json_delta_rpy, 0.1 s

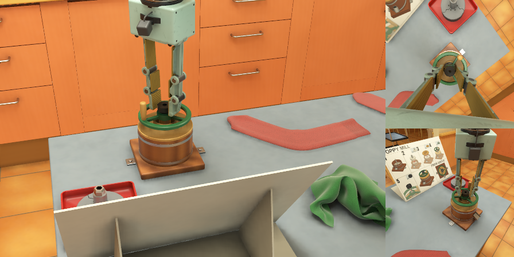R 851 420 159, -1 0 -100, 77 63 0, 43. Camera -110 643 706, 81 -25 -53, -29 -96 1

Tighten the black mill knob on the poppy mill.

{"arm": {"rotation": {"roll": -0.1, "pitch": 0.0, "yaw": 6.5}}}
